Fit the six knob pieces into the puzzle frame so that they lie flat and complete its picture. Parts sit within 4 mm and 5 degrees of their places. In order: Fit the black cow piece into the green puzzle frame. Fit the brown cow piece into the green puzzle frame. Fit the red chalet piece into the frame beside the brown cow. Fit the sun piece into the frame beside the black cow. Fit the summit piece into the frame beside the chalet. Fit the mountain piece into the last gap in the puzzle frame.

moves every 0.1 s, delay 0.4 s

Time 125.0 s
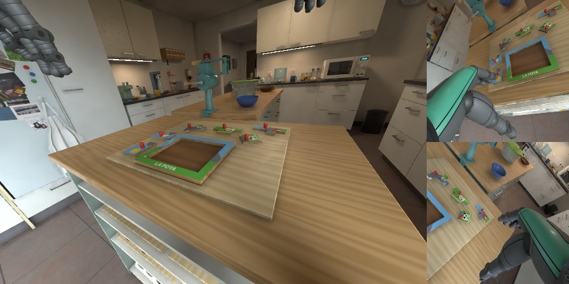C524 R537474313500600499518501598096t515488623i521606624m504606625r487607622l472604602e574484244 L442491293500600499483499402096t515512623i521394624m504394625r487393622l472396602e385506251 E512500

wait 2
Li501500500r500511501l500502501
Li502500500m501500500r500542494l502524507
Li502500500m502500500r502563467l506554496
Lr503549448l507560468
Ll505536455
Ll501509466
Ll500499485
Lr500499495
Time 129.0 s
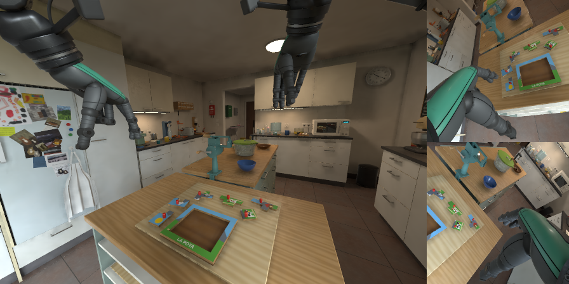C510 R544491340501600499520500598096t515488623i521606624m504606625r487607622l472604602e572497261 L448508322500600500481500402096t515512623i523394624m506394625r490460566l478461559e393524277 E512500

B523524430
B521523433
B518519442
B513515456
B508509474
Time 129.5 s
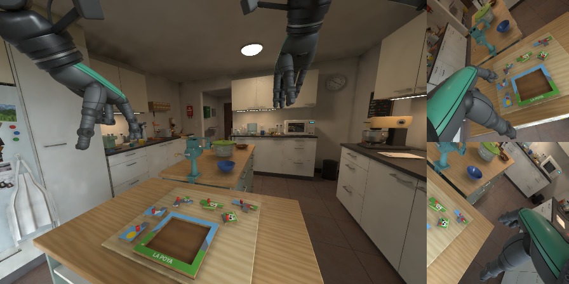C510 R544491340501600499520500598096t515488623i521606624m504606625r487607622l472604602e572497261 L448508322500600500481500402096t515512623i523394624m506394625r490460566l478461559e392524273 E512500

hold
hold
hold
hold
hold
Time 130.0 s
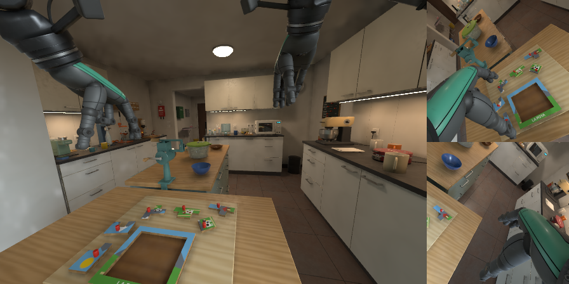C510 R544491340500600499520501598096t515488623i521606624m504606625r487607622l472604602e572497260 L448508321500600499481499402096t515512623i523394624m506394625r490460566l478461559e393524276 E512500

hold
hold
hold
hold
E505509
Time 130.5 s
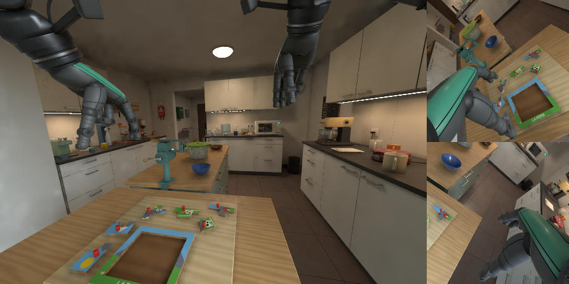C510 R544491340501600499520500598096t515488623i521606624m504606625r487607622l472604602e572497260 L448508321500600500481500402096t515512623i523394624m506394625r490460566l478461559e393524277 E512500

R500500500 L500500500 E520533
E541565
E559594
E566605
E558594
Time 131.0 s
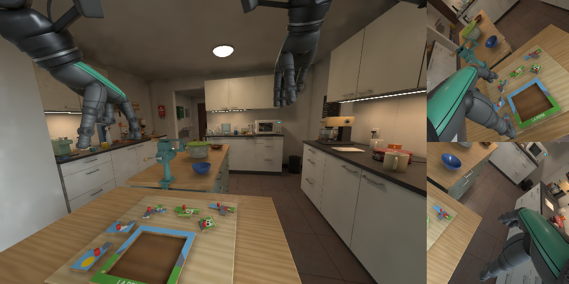C511 R544491339501600499521500598096t515488623i521606624m504606625r487607622l472604602e572497260 L448508322500600500480500402096t515512623i523394624m506394625r490460566l478461559e393523278 E512501

E539563
hold
hold
hold
hold
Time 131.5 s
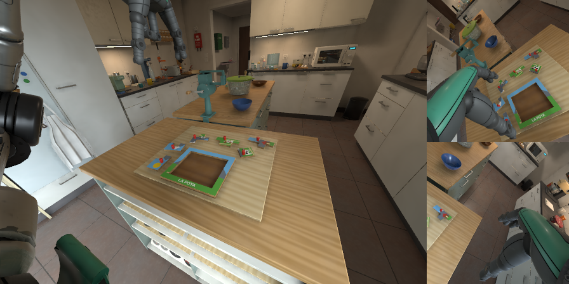C535 R574481325500600499546500589096t515488623i521606624m504606625r487607622l472604602e579487241 L477498334500600500455500411096t515512623i523394624m506394625r490460566l478461559e411513306 E528526

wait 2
L506508503500495500500t500497501i500506501m500503500e499499499
L512517507500489500500t500492501i500511501m500508500e497499498
L519528512500483500500t500488501i501514500m500512500e498498498
L524535515500478500500t500488500i501512500m500512500e503498501
L529543518500474500500t500489500i500512500m500512500e511495504
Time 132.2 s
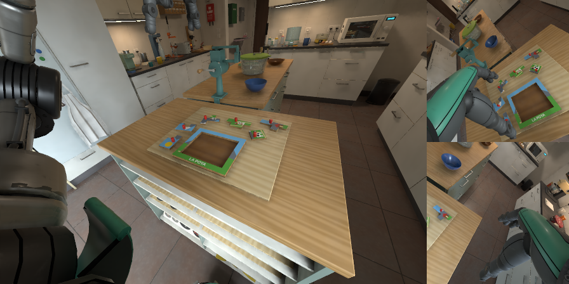C539 R579479322500600499550500587096t515488623i521606624m504606625r487607622l472604602e580485238 L482496336500600500451500413096t515512623i523395624m506394625r490460566l478461559e415512311 E531530

L532548520500471500500t500488500i500513500m500512500e519495508
L534551520500469500500t500486500i500512500m500512500e525492509
L535552520500469500500t500488500i500512500m500512500e532486508
L535551521501469500500t500490500i500512500m500512500e537482506
L534551521501469500500t500491500i500505500m500512500e545481505
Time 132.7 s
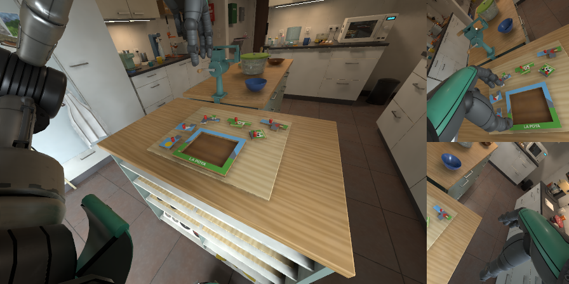C539 R579479322500600499550500587096t515488623i521606624m504606625r487607622l472604602e580485238 L493513343500600499484499401066t515495624i524416625m506412625r490460566l478461559e417510311 E531530

L534551521501469499500t500490500i500505500m500507500e551488506
L534551521501469499500t500492500m500505500e558493505
L534552521500469499500t500496500i500503500m500504500e563505506
L534551520500469500500t500497499i500503499m500503499
L533550519500469500500t501486496i499508498m500508497r500500498l501500498
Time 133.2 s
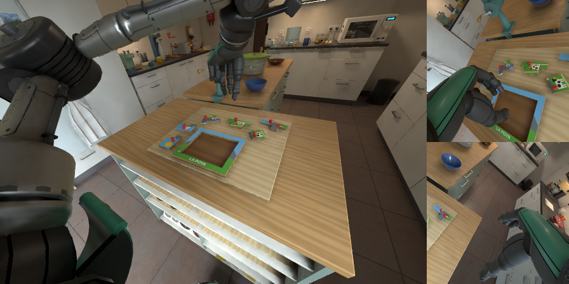C539 R579479322500600499550500587096t515488623i521606624m504606625r487607622l472604602e580485238 L509540353499600499537500407031t515477624i524432625m506431625r490460566l478461559e433504315 E531530

L531549518500471500500t500496499i499502499m500502499r500500499l501500500
L525543515500476499500t501490497i499504499m500504499r500500498l500500499
L518535511500481499500t499507502i501496501m501496502r500500501l500500501
L511525507501486499500
L506519503501491500500
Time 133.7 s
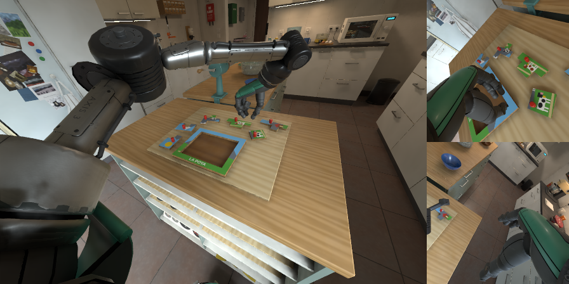C539 R579479322500600499550500587096t515488623i521606624m504606625r487607622l472604602e580485238 L526565364499600499579500439010t516464622i523440624m506439624r490460565l479460558e464508318 E531530

L503510501m500499500
L501504500500499500500
hold
hold
L498507499t500497500i500501500m500502500
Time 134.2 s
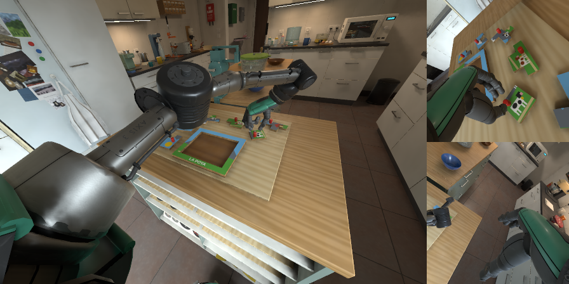C539 R579479322500600499550500587096t515488623i521606624m504606625r487607622l472604602e580485238 L533579368499600500592500462019t515470624i524437625m507436625r490460566l479461559e484522314 E531530

L497515497t500495500i500504500m500505500
L497517497t500495500
L499511499t500496500i500504500m500505500
Lt500496500i500504500m500505500
L500501500t500496500i500504500m500505500
Lt500498500i499500500m500501500
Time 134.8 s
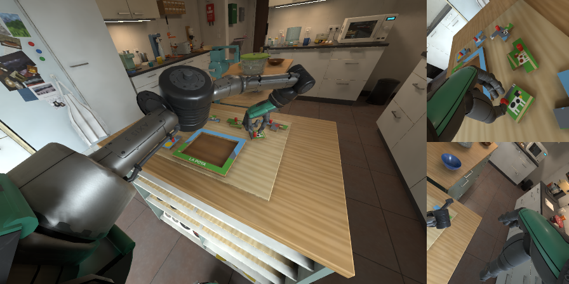C539 R579479322500600499550500587096t515488623i521606624m504606625r487607622l472604602e580485238 L533583368500600500593500462015t515468624i524438625m507438625r490460566l479461559e484524315 E531530

Lt501494497i499501499m499501498r500500499l500500499
Lt501490496i499503498m499503497r500500497l500500497
L500498500i499504499
L500487500i499505499r500500497l501499498e499491498
L499476499500501500500m500503499r500500497l501499498e496484498
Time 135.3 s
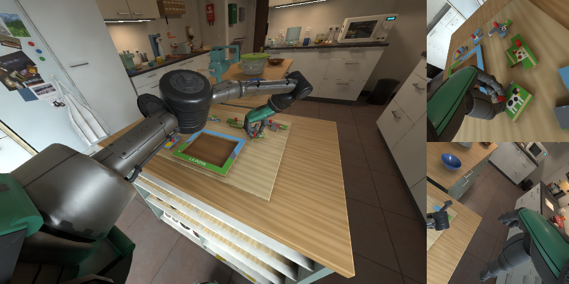C539 R579479322500600499550500587096t515488623i521606624m504606625r487607622l472604602e580485238 L532586368500600500593500462007t515465625i524442625m507443626r490460566l479461559e484526315 E531530

L494471499500507500500l501499498
L487474498500515500500r500500497l500500498
L475480498501525500500
L466487497501532500500r500499497l500500498
L456493495500539500500e417482509
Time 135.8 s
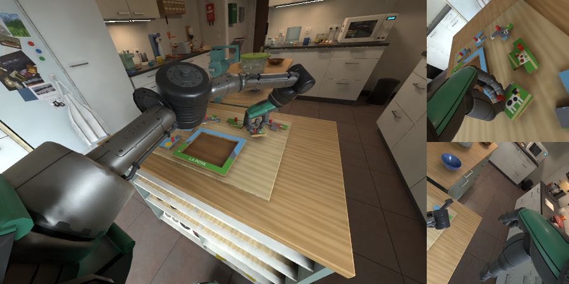C539 R579479322500600499550500587096t515488623i521606624m504606625r487607622l472604602e580485238 L532580368500600500592500461005t515463624i524441625m506444624r490460561l479460555e483523315 E531530

L450497494500545500500e408488501
L446499492500549500500t500493498i499506498r499499499l500499499e400497491
L445500491500550500500e400511481
L444500491500550501500e404525471
L444500492500549501500i499505498r500499499l500500499e411536461
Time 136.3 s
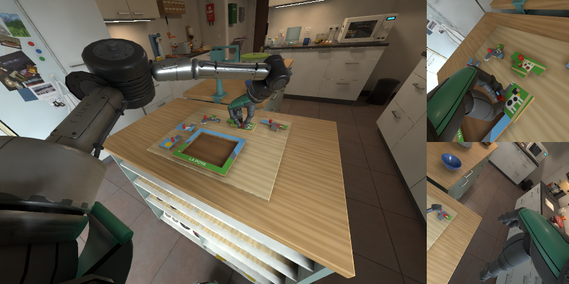C539 R579479322500600499550501587096t515488623i521606624m504606625r487607622l472604602e580485238 L517573366500600500561500421005t515463624i524441625m506444624r491459557l479459552e457512320 E531530

L445500493499548501500
L447500493499547501500
L451501493500544501500
L456502494500540500500
L466506496500532500500
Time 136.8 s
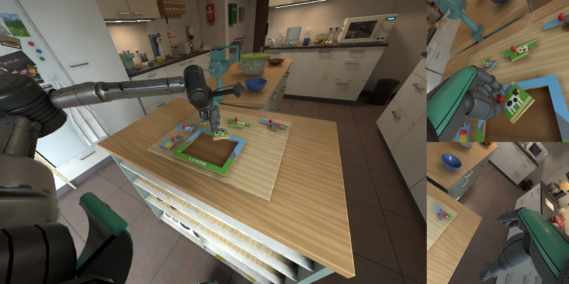C539 R579479322500600499550500587096t515488623i521606624m504606625r487607622l472604602e580485238 L490573361500600500480500402005t514463624i524442625m506444624r490458556l478458551e409519309 E531530

L478510498500521500500
L489511499500512501500
hold
L499501499
L500500499
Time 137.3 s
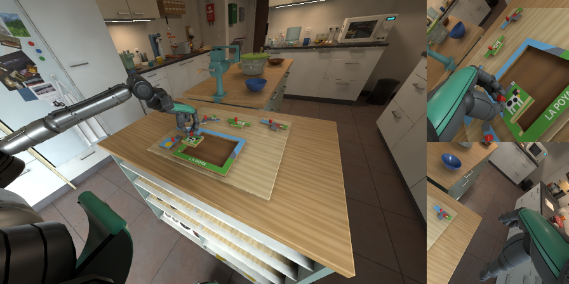C539 R579479322500600499550500587096t515488623i521606624m504606625r487607622l472604602e580485238 L470574358501600500424501435005t514463624i524442625m506444624r490458556l478459551e388537289 E531530

hold
L500500499500499500500m500502500r500499500
L500500497499494498500
L500502494499490495500
L500508495499492496500
L500513497
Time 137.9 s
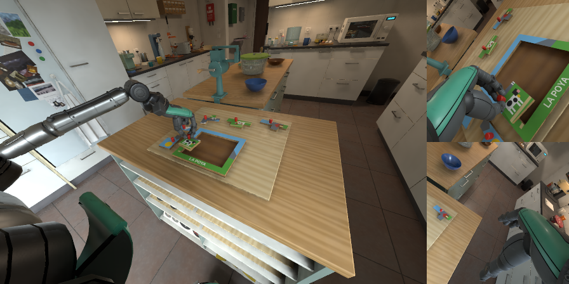C539 R579479322500600499550500587096t515488623i521606624m504606625r487607622l472604602e580485238 L468577358500600500420500440005t514463624i524442625m506444624r490458556l478459551e387538288 E531530

L500513500
L500511501
L500507501
L500506499
L498504499
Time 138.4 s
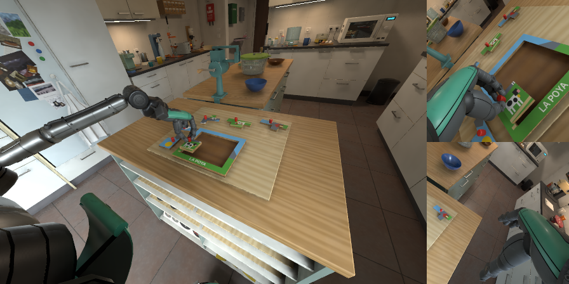C539 R579479322500600499550500587096t515488623i521606624m504606625r487607622l472604602e580485238 L468580356505600499426503433005t514463624i524442625m506444625r490457556l478459551e386540285 E531530

L496503498
L496504499
L498505499e500505498
L500504500
hold
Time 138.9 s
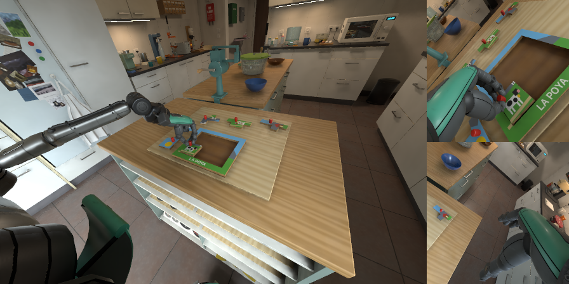C539 R579479322500600499550500587096t515488623i521606624m504606625r487607622l472604602e580485238 L468584356504600499426502433005t514463624i524442625m506444625r490457556l478459551e386540284 E531530

hold
L500502500t501494498
Lt500498500i500501500m500501500
L500503500t500501500i500499500m500499500
Lt500501500i500498500m500498500
L500501500t500502500i500498500m500497500
L500498500t500502500i500498500m500497500
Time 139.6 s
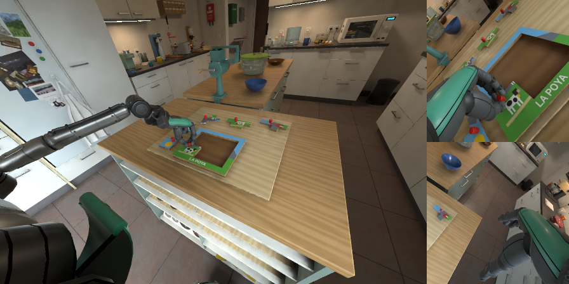C539 R579479322500600499550500587096t515488623i521606624m504606625r487607622l472604602e580485238 L467585356505600499426503433005t514463624i524442625m506444625r490457556l478459551e385542283 E531530

L500489499t500505500i500496500m500494500r500501501l500501501
L502480501500499500500t501505500r500500503l501502503
L512476510500495500500r500501504l501502505
L525479521500490500500r500503505
L538487532500485501500i499500500r500503504
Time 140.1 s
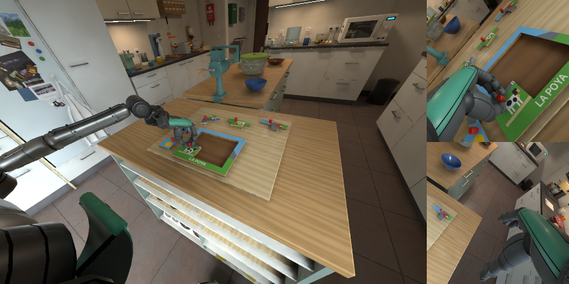C539 R579479322500600499550500587096t515488623i521606624m504606625r487607622l472604602e580485238 L467585356504600499426502433011t514466624i524439625m506441625r490457556l478459551e385542283 E531530

L546494538500482501500r500502503l500500502
L550498541501481501500r500500502e547460545
L550499542501481501500r500500502l500500502
L549499542501481501500
L550500542500481501500r500499502l500500502
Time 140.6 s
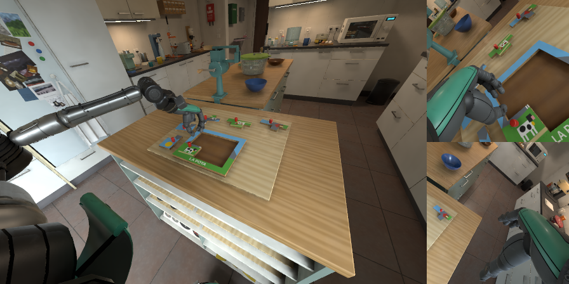C539 R579479322500600499550500587096t515488623i521606624m504606625r487607622l472604602e580485238 L477576365504600499437501422019t515470624i524436625m506436625r490461563l479461556e391534294 E531530

L549500541500481501500e571484528
L546501539501482501500e570490521
L538503532501485500500e560497514
L530504525501488500500
L520507517500491500500
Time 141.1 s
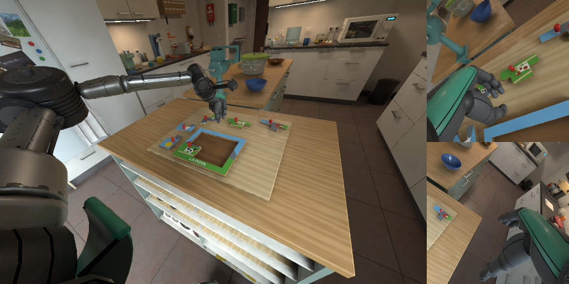C539 R579479322500600499550500587096t515488623i521606624m504606625r487607622l472604602e580485238 L501576387501600499465500406019t515470624i523436625m506436625r490460566l478461559e419518314 E531530

L512509511501494500500
L505507506
L501503502501499500500
hold
hold
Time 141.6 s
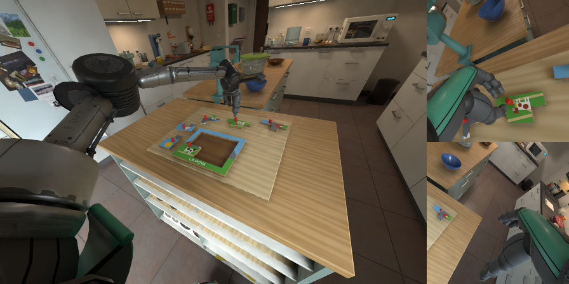C539 R579479322500600499550500587096t515488623i521606624m504606625r487607622l472604602e580485238 L517578400500600499486499401019t515470624i523436625m506436625r490460566l478461559e447517322 E531530

hold
L498509498t500498500i500502500m501502500
L497518497t500496500i500504500m501504500
L497519497m500504500
L498511499t500497500i500504500m500505500
L499505500t500497500i500504500m500505500
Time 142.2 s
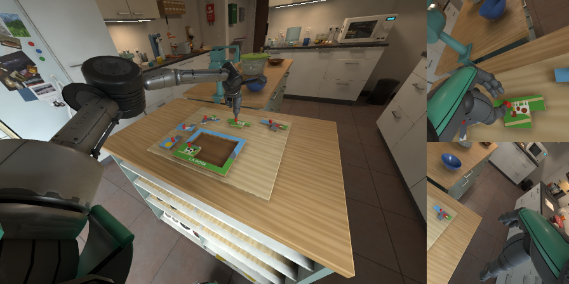C539 R579479322500600499550500587096t515488623i521606624m504606625r487607622l472604602e580485238 L518580401500600500487500401019t515470624i523436625m506436625r490460566l478461559e450518322 E531530

Lt500497500i500504500m500505500
Lt500501500i500499500m500505500
Lt501499500i500501500m500501500
Lt501493498i500503499m500501499r500500498l501500499
Lt501493498r500500497l501500497
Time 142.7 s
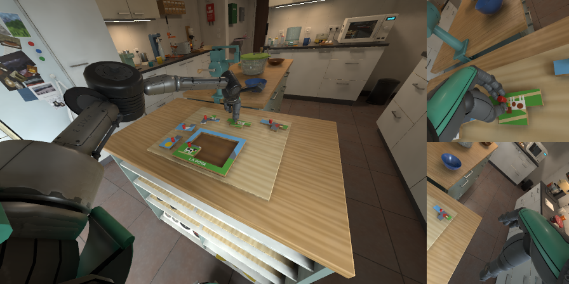C539 R579479322500600499550500587096t515488623i521606624m504606625r487607622l472604602e580485238 L517586400500600500487500401009t515466624i524441625m507443625r490460566l478461559e449520322 E531530

Lt500495499r500500497
L500497499t500495499i499503499r500500497l500500497
L500488499i499504499m499502499r500500497
L500477499500501500500t501494498r500500497l500499498
L499472496500507500500t501493498i499505499m500503499r500500497l501499498
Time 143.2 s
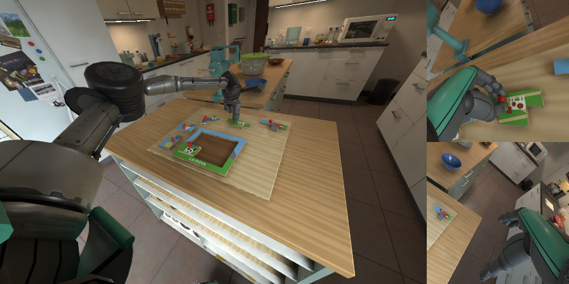C539 R579479322500600499550500587096t515488623i521606624m504606625r487607622l472604602e580485238 L517586400500600500487500401006t515465624i524442625m507445625r490460564l479461558e449520322 E531530

L497475492500515500500r500499498l501499498e483489497
L492481484500527500500t501493498i499506498r500499498l500499498
L489486477500536500500t501492498
L486492470500544500500i498507498r499499498l500499499
L485496466500548500500t501490497m500503499l500499499
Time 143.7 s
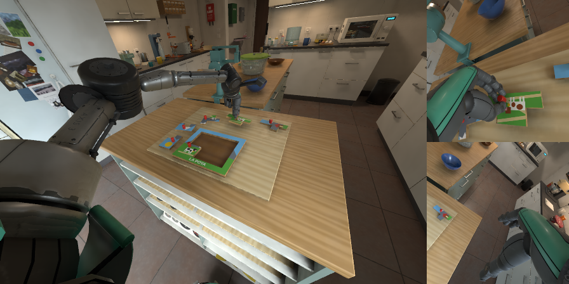C539 R579479322500600499550500587096t515488623i521606624m504606625r487607622l472604602e580485238 L517580400500600500484500401005t515464624i524442626m506446625r490460560l479460554e447518322 E531530

L484499464500550500500e466516493
L484500463499550500500i499507497r500499499l500500499e476514494
L485500463499551500500
L485500463499551500500
L485501463499551500500
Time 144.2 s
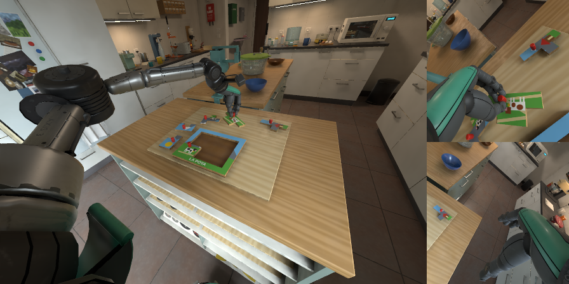C539 R579479322500600499550500587096t515488623i521606624m504606625r487607622l472604602e580485238 L512574388500600500430500429005t515464624i524442626m506446625r490458557l478458552e428520319 E531530

L484500463499551500500e503506502
L485500463499551500500e507503503
L485500463499551500500e510501504
L485500463499550501500e512501505
L484501463499550501500e512501505
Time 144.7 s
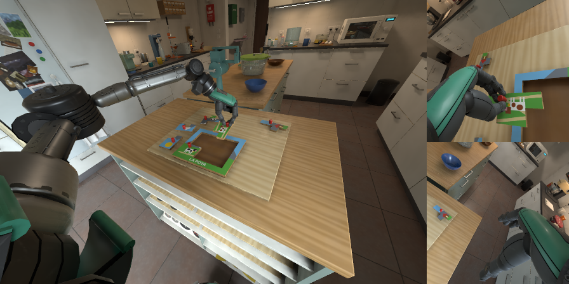C539 R579479323500600499550500587096t515488623i521606624m504606625r487607622l472604602e581485238 L505574370500600501400500506004t515464624i524443625m507447625r490458556l478458551e421527317 E531530

L485501463499550501500e512500505
L485501464499550501500e509499503
L487502467500545501500
L488504472500539501500
L492508480499527502500
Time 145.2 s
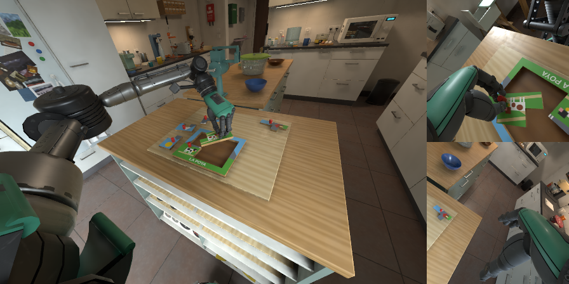C539 R579479323500600499550500587096t515488623i521606624m504606625r487607622l472604602e580485238 L497573352501600501439500580004t515464624i524443625m507447625r490458556l478458551e424528319 E531530

L495511488499517502500
L498509495500508501500t502492498m500501499
Lt502494498i498506498
Ll500500501
Lm500501500r500500501
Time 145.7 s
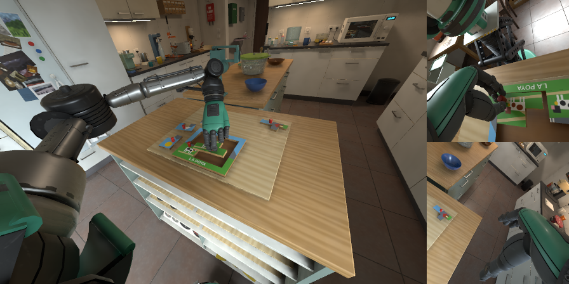C539 R579479322500600499550500587096t515488623i521606624m504606625r487607622l472604602e580485238 L491575337501600500506500600004t515464624i524443625m507447625r490458556l478458551e426528320 E531530

Lt501493498
L499502500499498501500
L498507501499495501500t501492498l501500500
L498510501499494501500
L499509501r500500499
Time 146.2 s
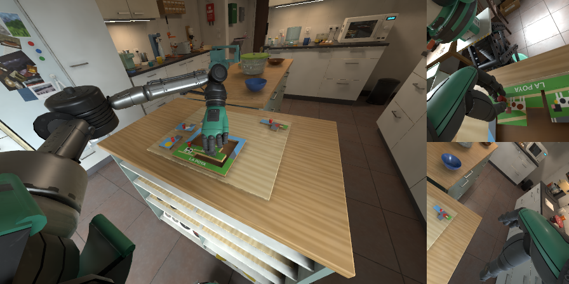C539 R579479322500600499550500587096t515488623i521606624m504606625r487607622l472604602e580485238 L491577336500600500513500599005t515465624i524443626m507446625r490458556l478458552e427529320 E531530

L500507500
L501505499t501492498r500499499l500500499
L501503499
L499502500t501491497
Li499507497
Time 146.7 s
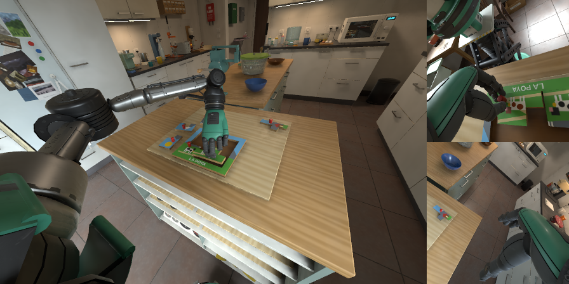C539 R579479322500600499550500587096t515488623i521606624m504606625r487607622l472604602e580485238 L490580336499600499507501600005t515465624i524443626m507446625r490458557l478458552e426530320 E531530

L500500500
L501500499
L500501500501500502500e502495500
L499502500502500503500e503496501
L501502500502500503500
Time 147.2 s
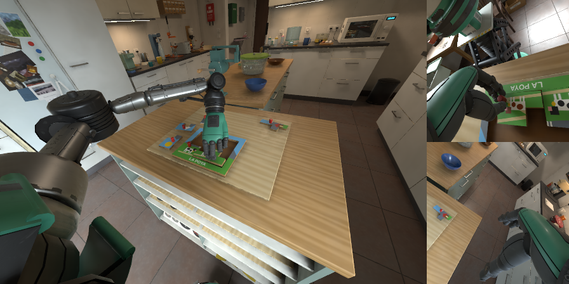C539 R579479322500600499550500587096t515488623i521606624m504606625r487607622l472604602e580485238 L490582336499600499507501600005t515464624i524442626m507446625r490457556l478458551e426531320 E531530

L501503498501500503500
L500501497t502494498i498506498
L499502496l500500501
L499504497r500500501
L499504499
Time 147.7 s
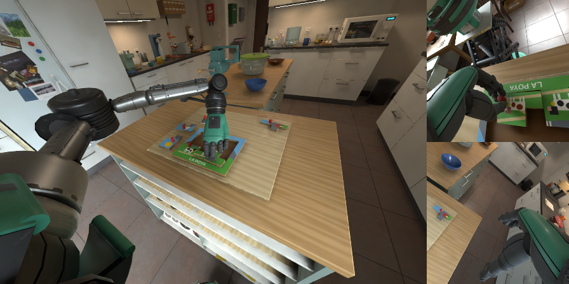C539 R579479322500600499550500587096t515488623i521606624m504606625r487607622l472604602e580485239 L490583336496600501507500600005t515464624i525443625m507446625r490457556l478458551e427530320 E531530

hold
L500501500
hold
hold
L500501499t501496499i499503499m499500500
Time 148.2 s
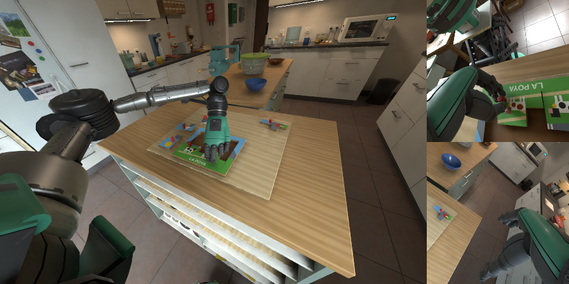C539 R579479322500600499550500587096t515488623i521606624m504606625r487607622l472604602e580485238 L490585335494600501507499600005t515465624i524443625m507447625r490457557l478458552e427530320 E531530

Lt500499500i500499500m500500501
L500501500t500501500m500499500
L500501500t500502500i500498500m501498500
Lt500502500i500498500m500497500
L500498500t500503500i500497500m500496500
L500488500500499500500t500504500i500496500m500491500r500501502l500501501
L502477501500497500500t500502500r500503504l501503503
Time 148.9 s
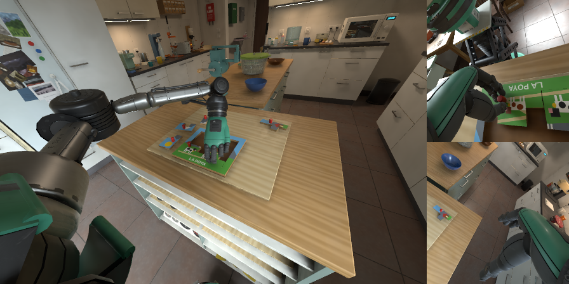C539 R579479322500600499550500587096t515488623i521606624m504606625r487607622l472604602e580485238 L490585335494600501507499600008t515467624i524441625m506446625r490457557l478458552e427530320 E531530

L509476508500488500500i500498500r500502504l500501503
L518483515500477499500l500500502e508492502
L529491525500465499500r500500502l500500502
L537495532500456499500r500500502
L542499536500451499500r500500502l501500502
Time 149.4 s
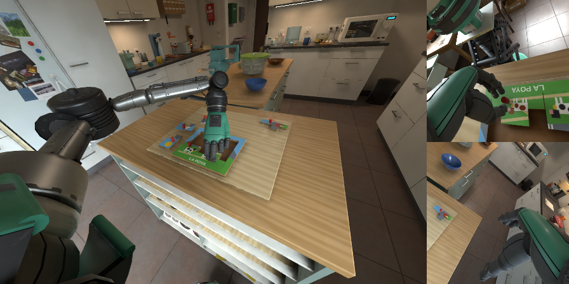C539 R579479322500600499550500587096t515488623i521606624m504606625r487607622l472604602e580485238 L491580335494600501504499600019t515470624i524437625m507436625r490459560l478460554e427529320 E531530

L544500537501449498500r500500502e511500503
L544499537502448498500r500500502l500500502e508498502
L544498537502448498500r500500502e507495501
L544500537501448499500e509494500
L545500538502448499500l501500501e515489501
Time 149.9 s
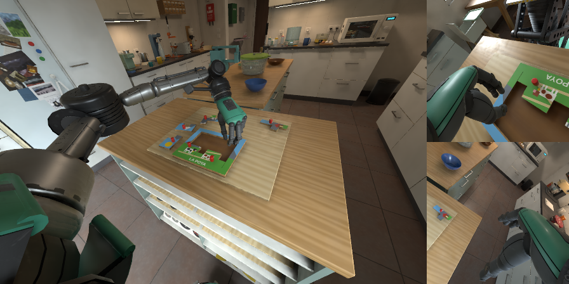C539 R579479322500600499550500587096t515488623i521606624m504606625r487607622l472604602e580485238 L507577350495600497440499580019t515470624i524436625m507436625r490459564l479460557e433528321 E531530

L545500538502448499500
L545500537503448499500
L545500536502448499500
L545500536502449500500e552478493
L541502533502453500500
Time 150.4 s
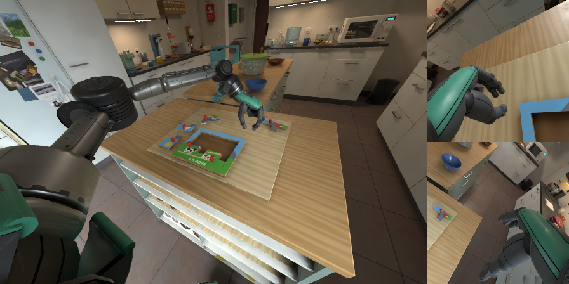C539 R579479322500600499550500587096t515488623i521606624m504606625r487607622l472604602e580485238 L529577369498600496400498505019t515470624i524436625m507436625r490459566l479460559e440526322 E531530

L535503529503459501500
L525507521502469501500
L516509513502479500500
L508507507502489500500
hold
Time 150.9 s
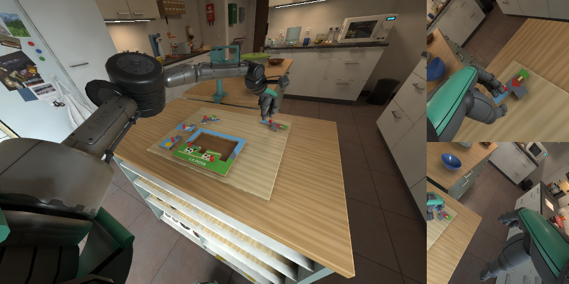C539 R579479322500600499550500587096t515488623i521606624m504606625r487607622l472604602e580485238 L549577386500600498430499429019t515470624i524436625m507436625r490459566l479460559e461518321 E531530

hold
hold
hold
L500509500t500495500i500505500m500505500
L499517500
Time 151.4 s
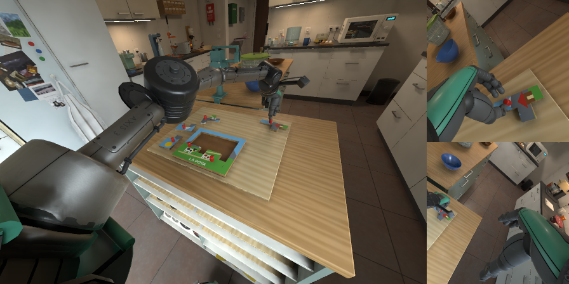C539 R579479322500600499550500587096t515488623i521606624m504606625r487607622l472604602e580485238 L555580392500600500451500413019t515470624i524436625m507436625r490459566l479460559e477521317 E531530

L499518499i500505500m500505500
L500511500t500496500i500505500m500505500
L500504500t500496500i500505500m500505500
Lt500501500i500501500m500505500
Lt501496499i499502499m499501499
Lt501491497i499504498m499502498r500500498l500500498
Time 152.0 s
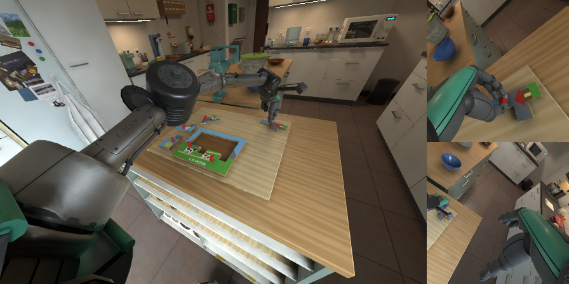C539 R579479322500600499550500587096t515488623i521606624m504606625r487607622l472604602e580485238 L555585392500600500450500413010t515466624i524441625m507441625r490459566l479460559e477523318 E531530

Lr500500497
L500498500m500503499l500500497
L500489500r500500497
L499478499500501500500r500500497l500500498
L494471495500506500500i498505499l500499498
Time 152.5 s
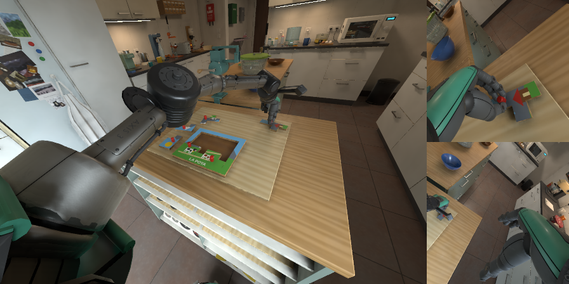C539 R579479322500600499550500587096t515488623i521606624m504606625r487607622l472604602e580485238 L555586392500600500450500413007t515465624i524444625m506444625r490459565l479460559e477523318 E531530

L486471489500513500500r500500497l500499498
L473479479500523500500
L461487470500532500500t501492498i499506498r499499498l500499498e432487510
L452494463500539500500t501491497m500504498r499499498l500499498e426497507
L449498459500541500500t501490497l500499498
